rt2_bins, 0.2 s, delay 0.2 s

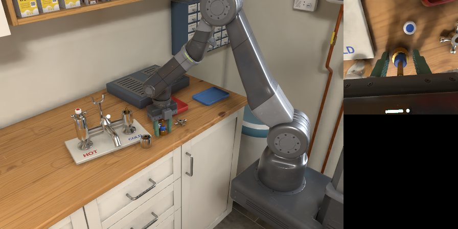R 505 128 17, 0 0 -100, -19 -98 0, 47. Camera -264 785 708, 63 -58 -52, -68 -73 -2

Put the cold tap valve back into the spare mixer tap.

0 128 128 128 128 128 128 255
